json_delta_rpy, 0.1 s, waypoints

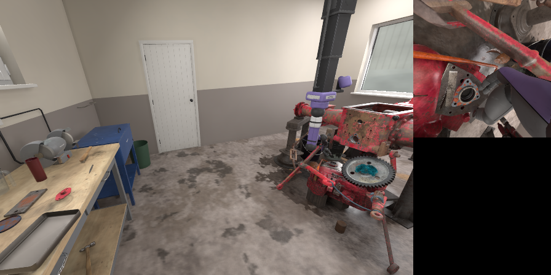R 367 53 521, 34 -66 -67, 25 75 -61, 38, tips 15 21 122, 23 74 123, 6 74 122, -9 31 78, -18 32 70. Base. Camera -1437 -1174 1474, 24 90 -36, 96 -28 -5

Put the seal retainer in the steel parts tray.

{"arm": {"position": {"x": 21.5, "y": 3.6, "z": -19.4}, "rotation": {"roll": 0.1, "pitch": 0.0, "yaw": -0.7}, "thumb": {"thumb_x": 0.2, "thumb_y": -0.2, "thumb_z": -0.6}, "index": {"index_x": 0.4, "index_y": -0.3, "index_z": 0.1}, "middle": {"middle_x": 0.0, "middle_y": -0.6, "middle_z": 0.0}, "ring": {"ring_x": -0.1, "ring_y": 0.0, "ring_z": -0.5}, "little": {"little_x": 0.6, "little_y": 0.2, "little_z": 0.5}}, "base": {"forward": 0.1, "left": 0.0, "turn_left": 0.0}}
